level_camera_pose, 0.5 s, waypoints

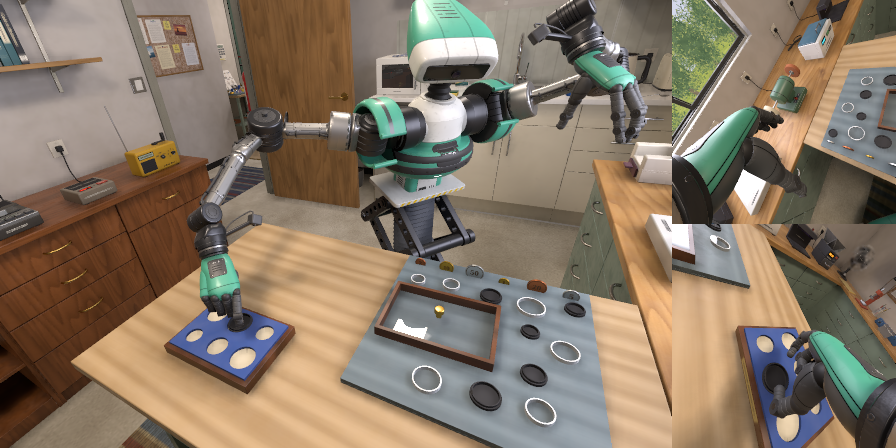R -249 510 531, 5 100 -5, 35 -6 -94, 32, tips 16 16 107, 15 81 111, 6 45 62, -10 43 56, -22 41 51. L 478 201 655, 0 100 0, -40 0 92, 96, tips 15 12 123, 21 -106 124, 4 -106 125, -13 -107 122, -28 -104 102. Base. Camera 564, -4 49 87, 100 8 0
R438627383505600495535494406032t500500500i500500500m500500500r500500500l500500500 L619550414500600500460500592096t500500500i500500500m500500500r500500500l500500500 B500500500

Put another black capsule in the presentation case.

R479624366503600497535496407036t499496505i500501502m500499512r500498508l500498508 L620550414
